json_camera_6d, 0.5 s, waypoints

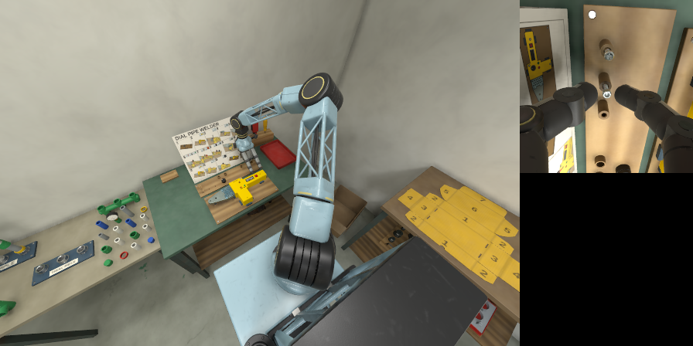R -90 -89 1140, 5 69 72, 54 59 -60, 16, tips 0 -21 176, 30 123 158, 0 19 178, -30 124 158. Base. Camera 875, 0 -63 -77
{"arm": {"position": [-0.090, -0.089, 1.140], "rotation": [0.841, -0.420, 0.342, 0.539, 0.587, -0.604], "gripper": 0.016, "thumb": [0.000, -0.021, 0.176], "index": [0.030, 0.123, 0.158], "middle": [0.000, 0.019, 0.178], "ring": [-0.030, 0.124, 0.158]}, "base": [0.000, 0.000, 0.000]}

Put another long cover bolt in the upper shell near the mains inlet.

{"arm": {"position": [-0.090, -0.089, 1.140], "rotation": [0.841, -0.420, 0.342, 0.539, 0.587, -0.604], "gripper": 0.000, "thumb": [0.000, -0.013, 0.176], "index": [0.030, 0.124, 0.157], "middle": [0.000, 0.009, 0.178], "ring": [-0.030, 0.125, 0.157]}, "base": [0.000, 0.000, 0.000]}
